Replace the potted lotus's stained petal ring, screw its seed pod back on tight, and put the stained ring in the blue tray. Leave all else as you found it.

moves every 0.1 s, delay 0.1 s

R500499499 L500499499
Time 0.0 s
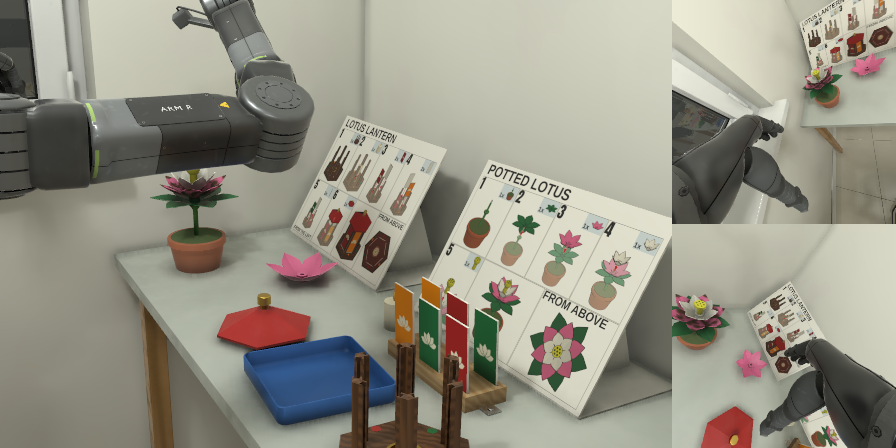C517 R468559596500600500546500589096t515488623i521606624m504606625r487607622l472604602e480545506 L353557603500600500454500411096t515512623i521394624m504394625r487393622l472396602e270540584

B500500504
B502500515
B504500531
B505500545
B506500557
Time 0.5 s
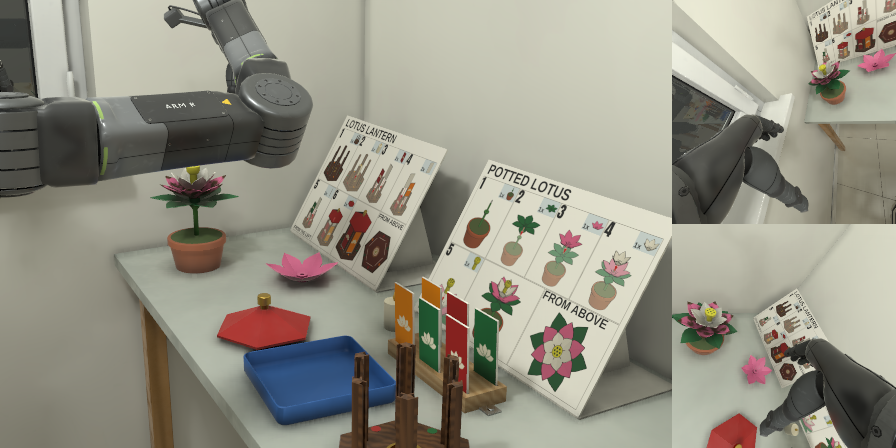C517 R461559603500600500540500592096t515488623i521606624m504606625r487607622l472604602e479545512 L347557603500600500460500408096t515512623i521394624m504394625r487393622l472396602e266540580

B507501564
B507501569
B508501571
B508500570
B507500563
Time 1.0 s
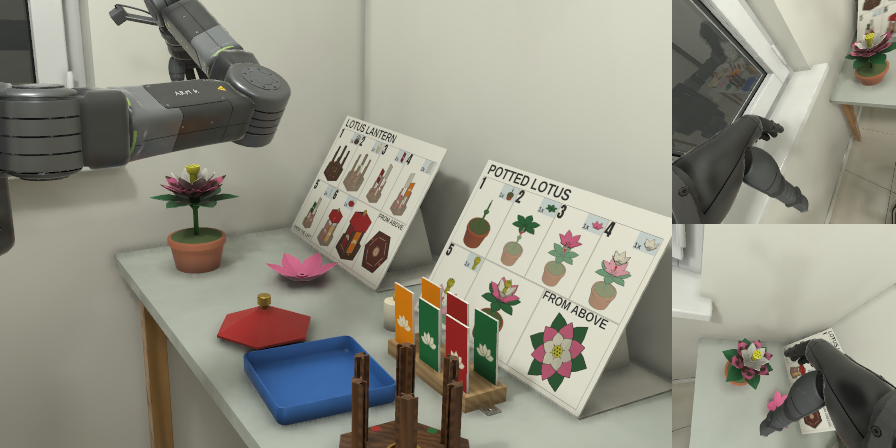C517 R429559629500600500516500599096t515488623i521606624m504606625r487607622l472604602e470545544 L318557600500600500484500401096t515512623i521394624m504394625r487393622l472396602e246540558

B505500555
B504500542
B503500529
B502500513
hold
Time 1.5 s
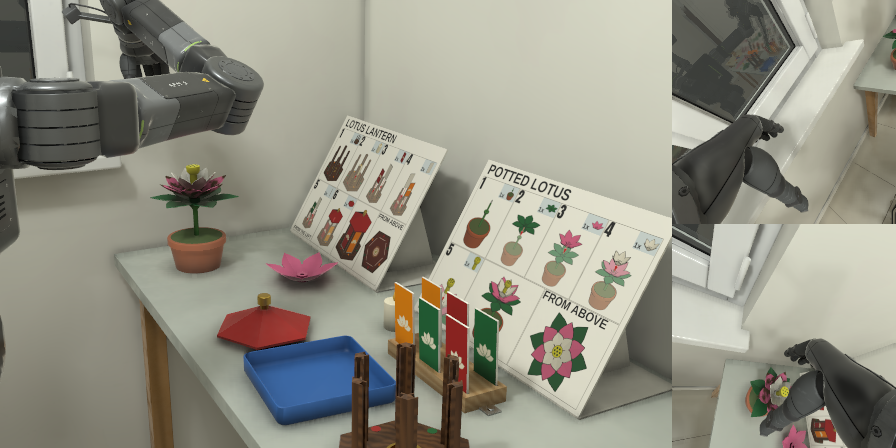C517 R405559640500600500499500600096t515488623i521606624m504606625r487607622l472604602e458545566 L301557594500600500501500400096t515512623i521394624m504394625r487393622l472396602e236540539

hold
hold
hold
hold
hold
hold
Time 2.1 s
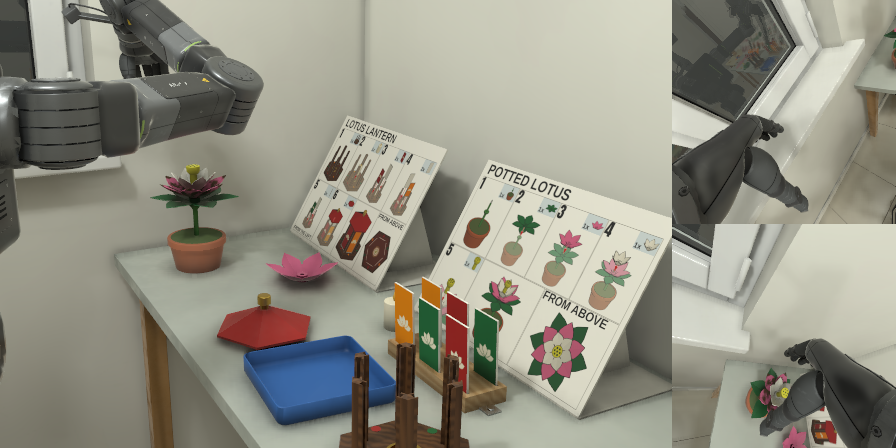C517 R406559640500600500500500600096t515488623i521606624m504606625r487607622l472604602e458545567 L301557594500600500501500400096t515512623i521394624m504394625r487393622l472396602e236540539

Ri501500500m501500500r500484501l500495502
Ri502500500r500456492l502471507
Ri502500500m502500500r502438465l506442491
Rr503452448l507442463
Rr502478457l505467455
Rr501497480l501493467
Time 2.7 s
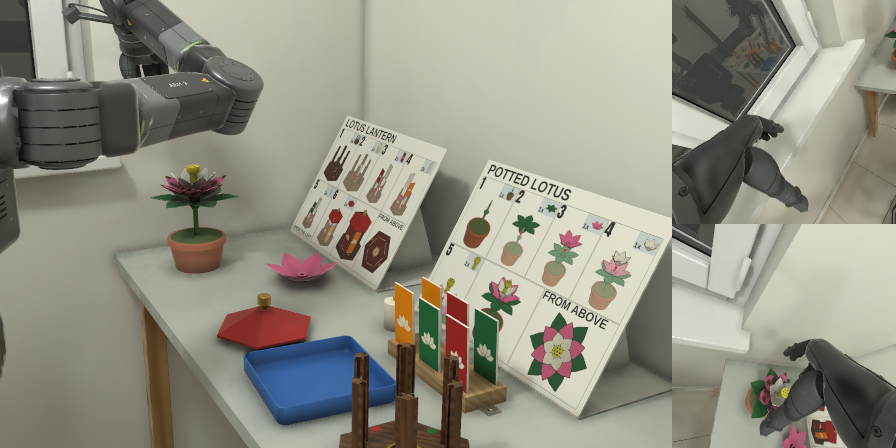C517 R406559640500600500500500600096t515488623i523606624m506606625r489543590l478546594e458545567 L301557594500600500501500400096t515512623i521394624m504394625r487393622l472396602e236540539

Rr500500495l500500489
R501499499t500501500i501495501m500498500r500501496l500500495
R504501501500505500500t500507501i501490501m500493500
R509505503500512500500t500511501i500486501m500488500
R511507504500517500500t500514501i500488500m500488500
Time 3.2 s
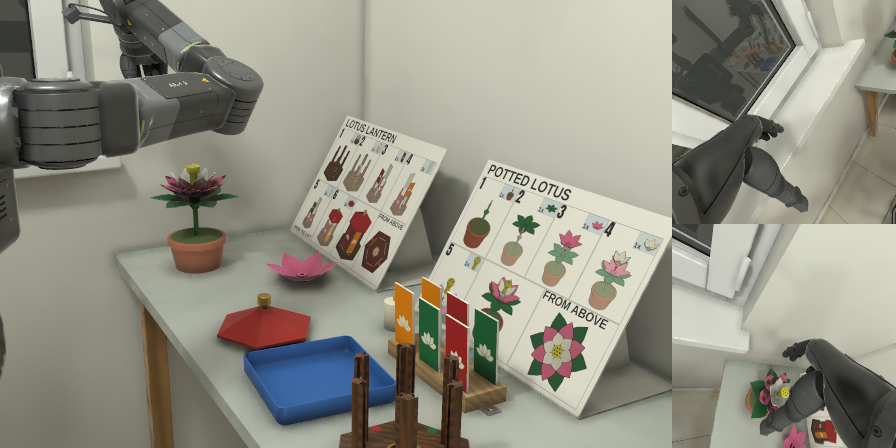C517 R406559641500600500502500600096t515490623i524600625m506604625r490540567l478539560e458545567 L301557594500600500501500400096t515512623i521394624m504394625r487393622l472396602e236540539

R512508505500518500500t500513500i500489500m500488500
R512508505500519500500t500512500i500489500m500488500
R512508505500519500500t500513500i500488500m500488500
R512508504501519500500t500513500i500489500m500488500
R512508504501519499500t500510500i500495500m500489500
